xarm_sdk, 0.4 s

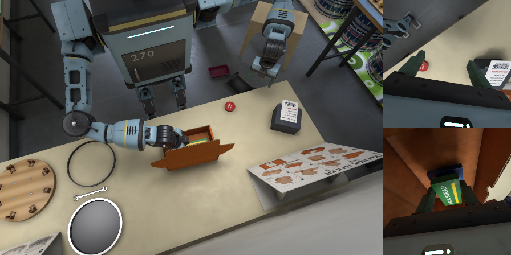R 434 24 897, 4 42 -91, -100 9 0, 54. L 248 450 980, 1 0 -100, 71 70 1, 93. Base. Camera 761 -58 1873, -39 12 -91, 31 95 -1
right.set_servo_cartesian([434.0, 24.4, 896.8, -179.7, 24.7, -94.8])
right.set_gripper_position(416)
left.set_servo_cartesian([248.2, 449.5, 979.7, 179.5, 0.3, 134.4])
left.set_gripper_position(715)
base.move(0.0, 0.0, 0.0)

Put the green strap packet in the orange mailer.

right.set_servo_cartesian([434.8, 22.8, 871.6, -179.7, 24.7, -94.8])
right.set_gripper_position(545)
left.set_servo_cartesian([248.0, 449.1, 980.1, 179.5, 0.3, 134.4])
base.move(-0.1, 0.0, 0.0)
